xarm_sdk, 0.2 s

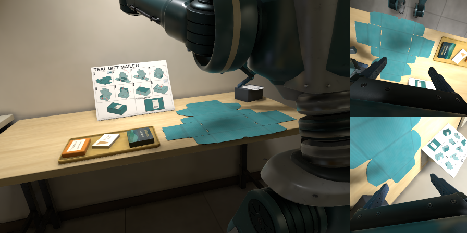R 647 -103 167, 55 54 -64, 2 75 66, 110. L 471 96 339, 0 0 -100, 0 100 0, 110. Base. Camera -395 394 380, 93 -17 -33, -21 -97 -8
right.set_servo_cartesian([647.1, -102.9, 167.0, 134.1, 23.9, 156.0])
right.set_gripper_position(850)
left.set_servo_cartesian([471.0, 95.9, 338.9, -180.0, 0.0, -180.0])
left.set_gripper_position(850)
base.move(0.0, 0.0, 0.0)

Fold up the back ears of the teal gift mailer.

right.set_servo_cartesian([637.0, -115.9, 149.3, 146.0, 20.4, 162.4])
left.set_servo_cartesian([470.9, 95.6, 339.1, -180.0, 0.0, -180.0])
